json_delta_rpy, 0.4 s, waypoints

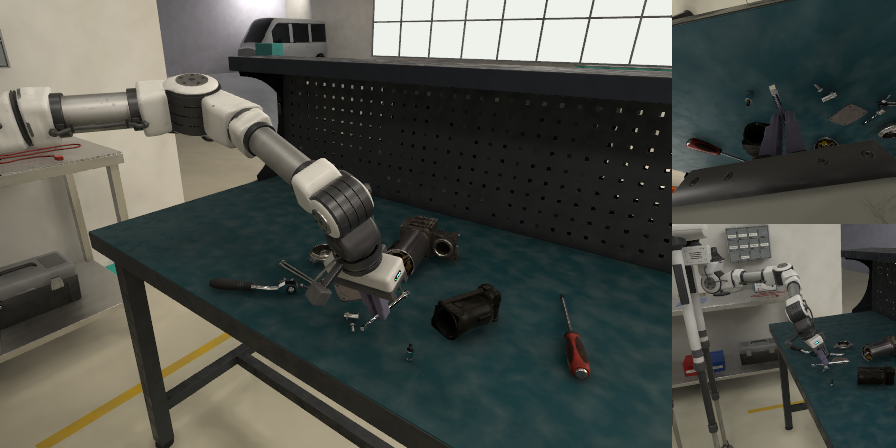R 625 -515 76, 41 -3 -91, -6 100 -6, 7. Camera 124 -827 478, 72 58 -40, 63 -78 1

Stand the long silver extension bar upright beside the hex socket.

{"arm": {"position": {"x": 17.0, "y": 12.9, "z": 38.2}, "rotation": {"roll": -10.9, "pitch": 19.7, "yaw": 11.2}, "grip": 0.00}}
